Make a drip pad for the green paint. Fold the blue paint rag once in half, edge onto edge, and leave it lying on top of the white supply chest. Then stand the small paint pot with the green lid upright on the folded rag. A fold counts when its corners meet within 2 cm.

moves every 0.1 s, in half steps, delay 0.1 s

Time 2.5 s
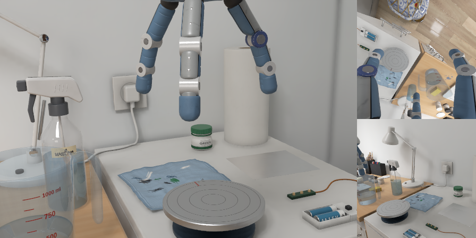C514 R507520353500600499407500464142t500418647i571541647m429541647e577426325

hold
R502504509500502500500t500506500i495497500m505497500
R502510523500508500500t500512500i490494500m510494500
R505518545500514500500t500511500i490494500m510494500
R509526562500520500500t500509499i491495499m509495499
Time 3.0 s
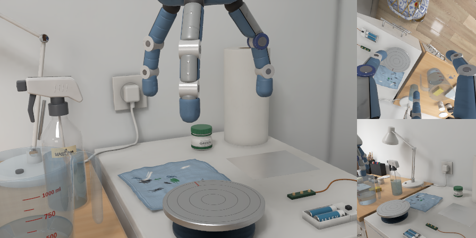C514 R508523359500600499404500471123t500430647i560535647m440535647e576427327

R514534578500524500500t500506500i491495500m509495500
R512542592500528500500t500505500i490495500m510495500
R514544600502532500500t500506500i490494500m510494500
R516546603502534500500t500507500i490494500m510494500
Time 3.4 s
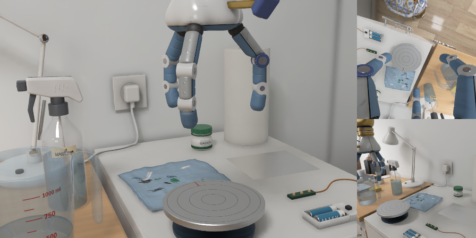C514 R510530376501600499401500489104t500436647i550529647m450529647e571432336

R516546603502532500500t500508500i490494500m510494500
R515546605502532500500t500508500i490494500m510494500
R515546605502534500500t500508500i490494500m510494500
R515546605502534500500t500508500i490494500m510494500
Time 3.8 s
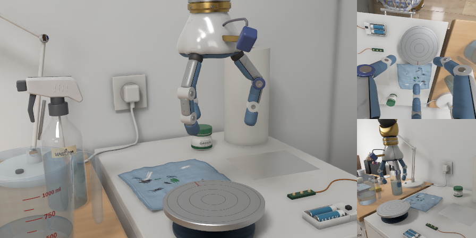C514 R513541401500600499401501516076t500448647i537521647m463521647e565440349

R515546605502532500500t500508500i489494500m511494500
R515546605502532500500t500511500i490494500m510494500
R516544603502532500500t500512500i495497500m505497500
R514544600502532500500t500512500i496498500m503498500
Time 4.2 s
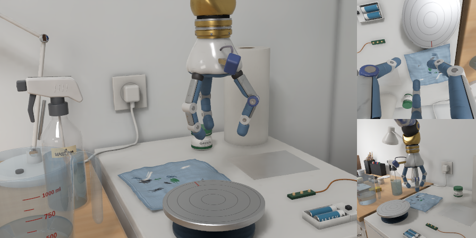C514 R516550420501600499407501536054t500459647i528516647m472516647e561454362

R511540589504530501500t500508500i499499500
R510534577504526501500t500508498i487493496m513493496
R508526560502518500500t500502500i499500500m501500500
R505518545501514502500t500506499i495497498m505497498
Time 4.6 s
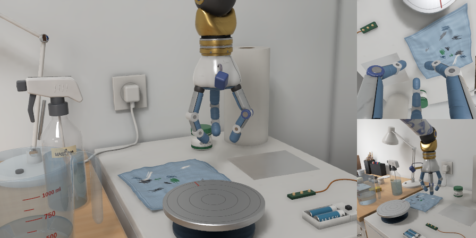C514 R518557436501600499415501552037t500469646i520512645m479512645e560468372

R502510525t500501501i505503502m495503502
Ri504502501m496502501
hold
hold
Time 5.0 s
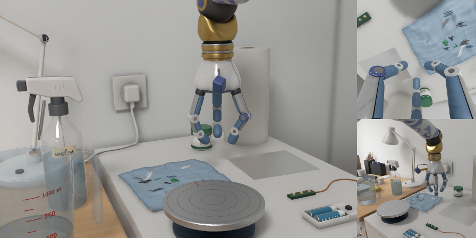C514 R518558439500600500416500555043t500470647i525515647m475515647e560471374

R500502500
R499510498
R497522495
R494534492500500498500
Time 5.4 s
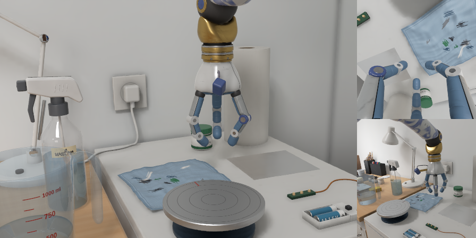C514 R518561439500600500416500555044t500470647i526515647m474515647e559472374

R494544492
R495546495
R497542497
R499534498
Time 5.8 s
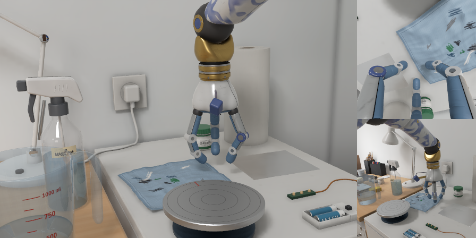C514 R517570438501600500416501555044t500470647i526515647m474515647e557476374

R498524500
R500514498
hold
hold
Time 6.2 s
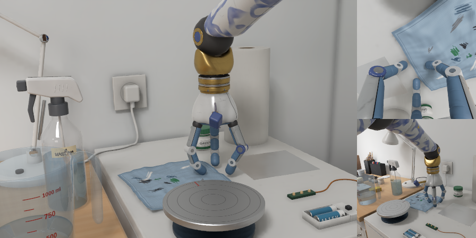C514 R517573437501600500416500555044t500470647i526515647m474515647e557477375

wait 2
R500502500
R500504500
R500506500
R500506500
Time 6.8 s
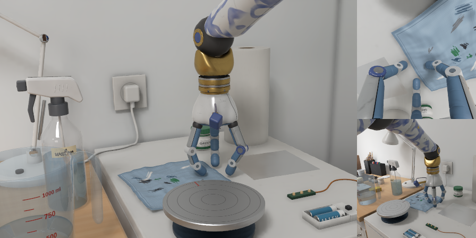C514 R517574437501600500417500555044t500470647i526515647m474515647e557478375

R500506500
R500506500
R502508500
R502508500
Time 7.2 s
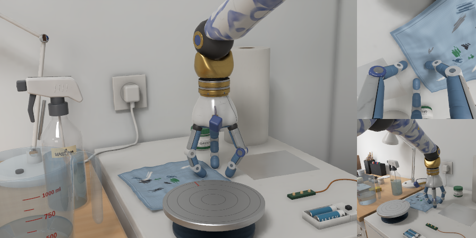C514 R517575437500600500416500555043t500470647i525514646m474515647e557478375

Ri501501501
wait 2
Rt500505500i497498501m504497500
hold
Rt500505500i497498501m505497500
Rt500505500i496498501m505498500
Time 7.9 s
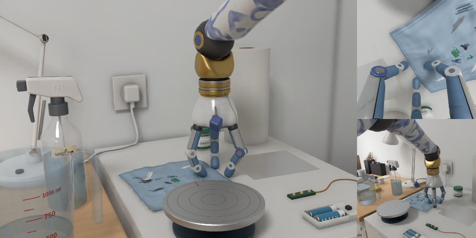C514 R517575437500600500416500555036t500474647i523513646m477513647e557478375

Rt500505500m505498500
Rt500506500i496498500m505497500
Rt500506500i496498500m505497500
Rt500506500m505497500
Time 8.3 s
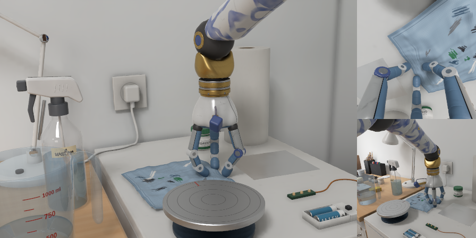C514 R517575437500600500417500555024t500480647i518511646m483510647e557479375

Rt500506500i497498501m505497500
Rt500506500i497498501m505497500
R500506500t500506500i497498501m505497500
Rt500506500i496498501m505497500
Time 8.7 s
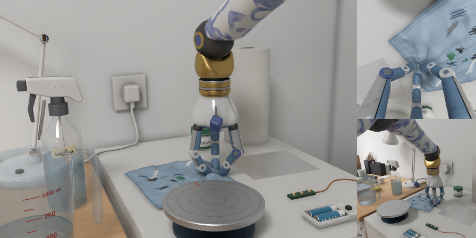C514 R517575438500600500416500555014t500486647i514508646m488507647e557478375

Rt500506499i496497500m505497499
R500508500t500506499i496497500m505497499
Rt500505500i496497500m505497500
Rt500505500i496498500
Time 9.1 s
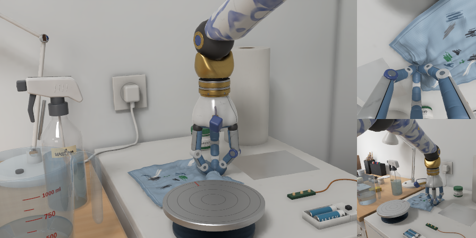C514 R517575438500600500416500555002t500492647i510505647m492504647e557479375

Rt500506499i496498500m506497499
Rt500502499i494497500m502499499
R500508498t500506497i494497497m507496496
Rt500510495i490494494m512493493
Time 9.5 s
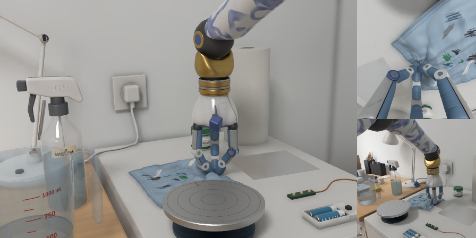C514 R517574438500600500416500555001t500492648i509505648m492504648e557478375

R502508500t500511495i490494494m513493493
Ri490494494
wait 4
R499494498t500513493i485491491m517490490
R493480496t500516491i482489488m520488487
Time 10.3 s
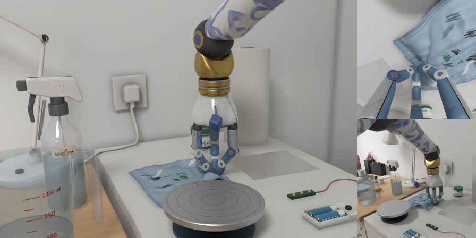C514 R517575438500600500417500555001t500493648i509505648m493504648e557478375

R485462492500502500500m520488486
R478450488
R469454484
R460464480
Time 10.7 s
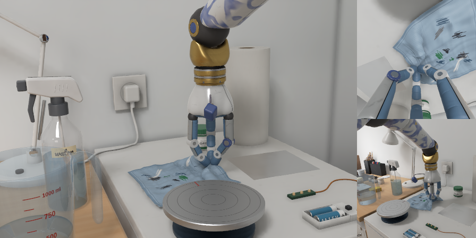C514 R513567436500600500417500556000t500494648i509505648m493504648e556474372

R451480475
R447492474
R449510475
R452520476500500502500
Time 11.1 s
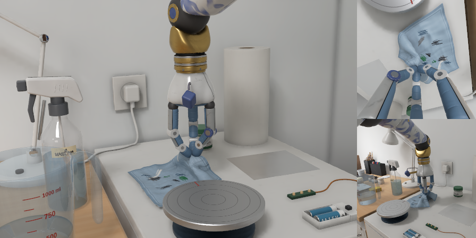C514 R502564430501600500417500556000t500494648i509505648m493503648e551477370

R460528480
R468530486
R480530491
R487524495
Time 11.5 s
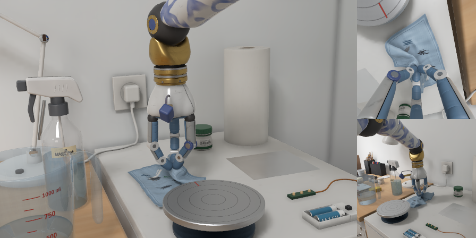C514 R495569427500600500417500556000t500494648i509505648m493503648e547483369

R495514497
hold
hold
hold
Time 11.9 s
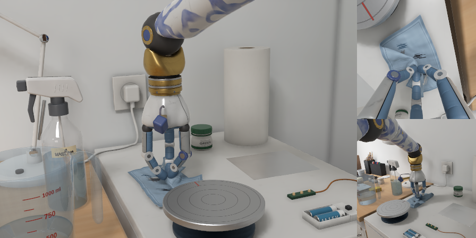C514 R494571426500600500417500556000t500494648i509505648m493503648e546484369

R491498496
R482496491
R476496488500498500500
R480496489
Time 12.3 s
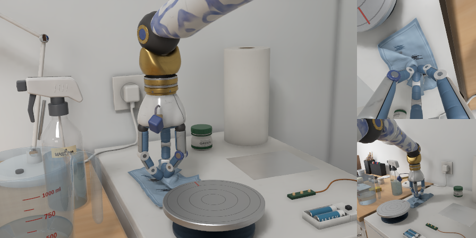C514 R491571425500600500417500555000t500494648i509505648m493503648e545485368

R487496495
hold
R500500500
hold
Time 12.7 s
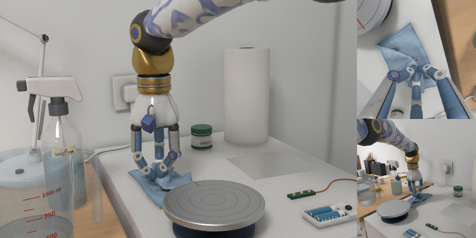C514 R489571424500600500416500555000t500494648i509505648m493503648e544486368

hold
R506498501t500510493i487492491m514492490
R510498502t500499497i497498496m502499496
R509494504t500491499i504502499m494504498
R507490504t500491500i506503500m493505499
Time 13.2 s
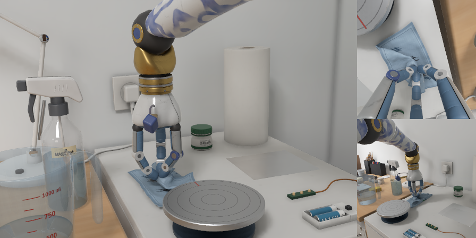C514 R491570424500600500416500555003t500491646i509505646m492504646e545485368

R505478503t500492501i506504501m492506500
R508468502i503502501m496503501
R508464502t500499500
R506466501t500501500
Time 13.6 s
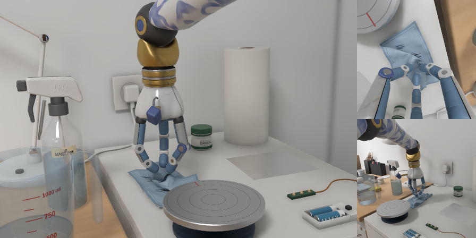C514 R492566425500600500417500555017t500483647i514508647m485509646e546481367

R504480501t500501500m501499500
hold
hold
hold
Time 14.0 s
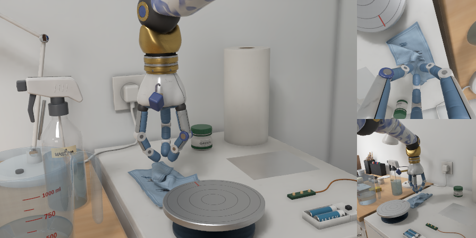C514 R493562425500600500416500555016t500484647i514508647m486508647e547480367

R500500500500496500500t500505500i495497500m504498500
R501500502500490500500
R503502503500482500500t500501499i498499499m502499499
R505502503500476502500t500505498i493496496m507496497
R507502504500470502500t500501500i499499500m502499500
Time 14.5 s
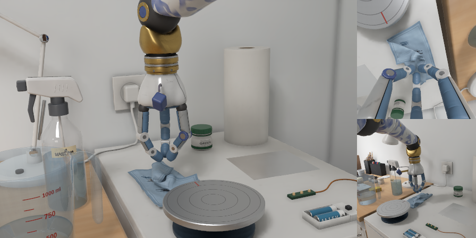C514 R493563426499600500411499545006t500488646i510505646m490506646e547480368

R509504506500464502500t500503499i495497498m504498498
R509506506499462504500t500507497i491495495m508495495
R509504504499462504500t500499501i501501501m499501501
R509502504501462502500
